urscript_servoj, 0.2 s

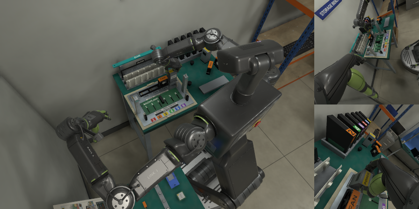R joints 89 7 -112 66 -95 104 -20, 518 -117 76, 0 0 -100, -19 -98 0, 44, tips 14 17 124, 23 76 125, 6 76 125, -10 43 56, -22 42 51. L joints 136 97 -116 98 -61 89 128, 347 447 270, -1 -1 -100, -49 87 -1, 96, tips 15 12 123, 21 -106 124, 4 -106 125, -13 -107 122, -28 -104 102. Torso joints 463. Base. Camera -139 502 1136, 42 -31 -85, -63 -78 -2
servoj([1.5493, 0.1162, -1.9471, 1.1492, -1.6522, 1.8178, -0.3496]) # right
rq_move(139) # right
set_thumb([0.014, 0.017, 0.124]) # right
set_index([0.023, 0.076, 0.125]) # right
set_middle([0.006, 0.076, 0.125]) # right
set_ring([-0.010, 0.043, 0.056]) # right
set_little([-0.022, 0.042, 0.051]) # right
servoj([2.3742, 1.6925, -2.0210, 1.7168, -1.0614, 1.5595, 2.2267]) # left
rq_move(0) # left
set_thumb([0.015, 0.012, 0.123]) # left
set_index([0.021, -0.106, 0.124]) # left
set_middle([0.004, -0.106, 0.125]) # left
set_ring([-0.013, -0.107, 0.122]) # left
set_little([-0.028, -0.104, 0.102]) # left
set_torso([0.463])
set_base([0.000, 0.000, 0.0000])

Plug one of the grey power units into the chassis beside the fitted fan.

servoj([1.5537, 0.1178, -1.9447, 1.1528, -1.6517, 1.8207, -0.3498]) # right
rq_move(179) # right
set_thumb([0.016, 0.039, 0.119]) # right
set_index([0.022, 0.065, 0.123]) # right
set_middle([0.006, 0.066, 0.122]) # right
set_ring([-0.010, 0.042, 0.056]) # right
set_little([-0.021, 0.042, 0.051]) # right
servoj([2.3750, 1.6960, -2.0197, 1.7194, -1.0626, 1.5611, 2.2269]) # left
set_base([0.000, 0.000, -0.0001])
